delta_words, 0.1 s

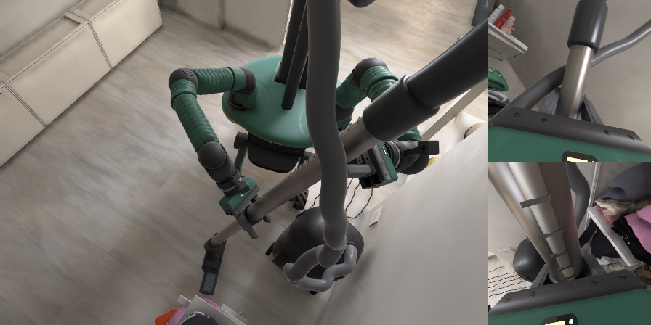R 80 837 229, 52 67 -53, -61 -14 -78, 55. L 147 401 228, -85 -46 -25, -22 -12 97, 43. Base. Camera 1514, 4 88 47, 100 -4 0

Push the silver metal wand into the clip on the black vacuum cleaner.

R right 7 up 8 away 2 tipaway 2 ccw 3 tipright 1 close 10 L left 2 up 5 away 3 tipnear 1 cw 2 tipleft 1 close 5 B500500500
